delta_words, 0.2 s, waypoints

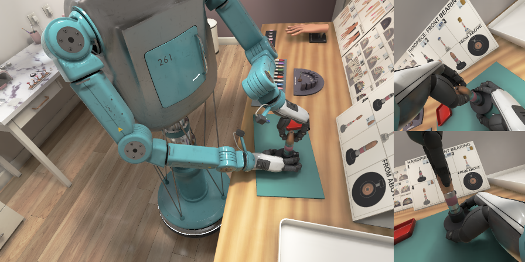R 203 698 520, 62 51 60, 73 -10 -67, 68, tips 16 13 125, 22 90 128, 5 100 125. L 214 592 514, 1 100 -1, -100 1 9, 18, tips 16 -26 124, 25 -59 126, 6 -61 126. Base. Camera 719, -10 71 69, 99 14 0

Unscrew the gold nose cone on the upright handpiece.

R down 1 near 2 tipleft 1 close 14t504531494i495491500m503480500 L left 4 down 1 away 2 tipaway 0 close 1t500501500i500499500m500499500
